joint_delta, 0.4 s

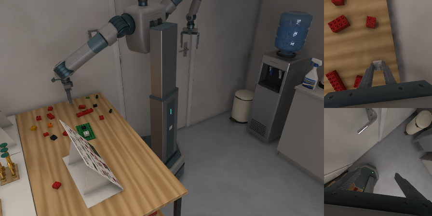R joints 35 145 -119 141 66 -18 73, -42 -538 326, 0 0 -100, -95 -31 0, 128. L joints 38 52 -68 90 -121 70 98, 528 390 40, 1 0 -100, 88 -48 1, 30. Torso joints 931. Base. Camera -1020 1406 1030, 46 -71 -53, -84 -55 0

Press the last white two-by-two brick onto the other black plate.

L469620480640509472349470 B500500500
